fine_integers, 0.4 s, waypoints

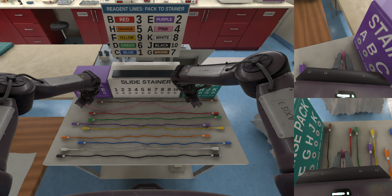R 585 -307 62, 7 -56 -83, -100 -10 -1, 12. L 619 410 34, 23 60 -76, 93 -36 0, 12. Base. Head 0 50. Camera 136 -1 662, 64 0 -77, 0 -100 0
58476,-30732,6171,19840,-18052,6242,1211,61904,41019,3448,-21704,-14888,-7977,1213,0,0,0,-13,8741

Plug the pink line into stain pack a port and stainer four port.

59728,-20770,8836,23301,-15195,7321,0,60928,41710,5545,-24326,-11794,-8880,0,2,6,3,12,8734
